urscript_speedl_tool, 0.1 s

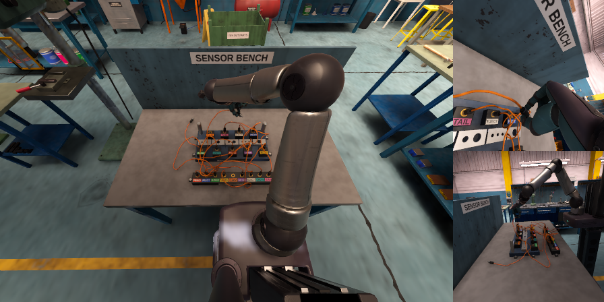R 57 535 571, 30 95 -7, 44 -7 90, 3, tips 16 34 124, 16 59 125, 7 45 64, -11 42 57, -22 42 52. Base. Head 0 57. Camera 763, 0 84 54, 100 0 0

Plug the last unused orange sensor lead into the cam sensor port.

speedl(in_tool([0.046, -0.032, -0.020, -0.27, 0.37, -0.25]), a=5)
rq_move(254)
set_thumb([0.000, 0.000, 0.000])
set_index([0.000, 0.000, 0.000])
set_middle([0.000, 0.000, 0.000])
set_ring([0.000, 0.000, 0.000])
set_little([0.000, 0.000, 0.000])
set_base([0.000, 0.000, 0.00])
set_head([0.00, 0.00])
